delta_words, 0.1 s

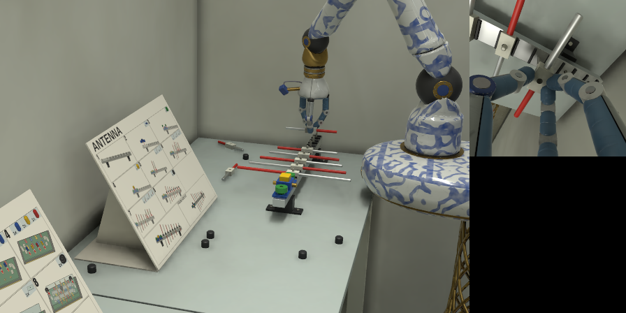R 235 590 1988, 2 100 6, 29 -7 96, 9, tips 0 -25 147, 5 4 146, -5 4 146. Base. Camera 713, 1 33 94, 100 -2 0

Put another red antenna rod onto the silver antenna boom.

R down 3 tipaway 0 close 1t500516493i482489487m518489487 B500500500
